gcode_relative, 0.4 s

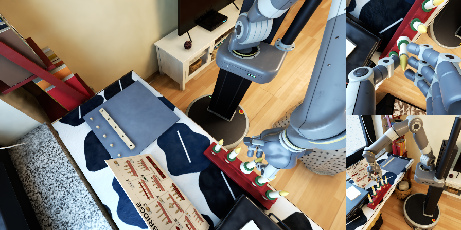R 523 254 269, 1 0 -100, -94 -35 -1, 13, tips 0 -18 176, 30 15 177, 0 19 179, -30 14 177. Base. Camera 792 99 831, -39 -30 -87, -55 83 -4

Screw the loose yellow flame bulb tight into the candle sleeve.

G91 G1 X-0.4 Y-0.3 Z0.9 A-0.1 B0.0 C43.5 S22.2
M100 (thumb) 0.0 -5.9 0.4
M100 (index) 0.0 4.7 0.1
M100 (middle) 0.0 5.9 0.4
M100 (ring) 0.0 4.7 0.1
